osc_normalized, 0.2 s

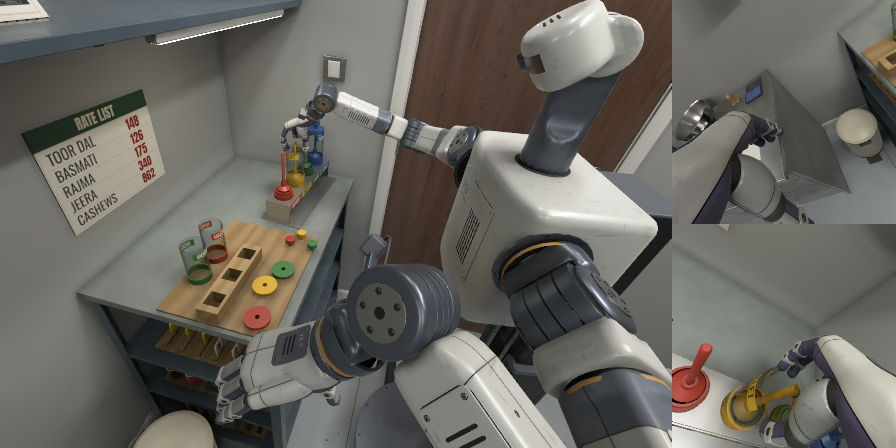R 550 -572 1078, -1 0 -100, 92 -40 -1, 60, tips 15 9 125, 24 84 125, 6 84 125, -10 40 58, -22 40 53. L 400 310 1185, 0 0 -100, -100 0 0, 96, tips 15 12 123, 21 -106 124, 4 -106 125, -13 -107 122, -28 -104 102. Base. Camera 350 499 1589, 2 -79 -61, -99 -9 7

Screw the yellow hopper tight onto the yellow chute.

[0.001, -0.001, -0.004, -0.001, -0.001, -0.631, 0.05, 0.000, 0.000, 0.000, 0.000, 0.000, 0.000, 0.000, 0.000, 0.000, 0.000, 0.005, -0.008, 0.000, 0.000, 0.000, 0.000, 0.000, 0.000, 0.000, 0.000, 0.000, -1.00, 0.000, 0.000, 0.000, 0.000, 0.000, 0.000, 0.000, 0.000, 0.000, 0.000, 0.000, 0.000, 0.000, 0.000, 0.000, 0.000, 0.000, 0.000]
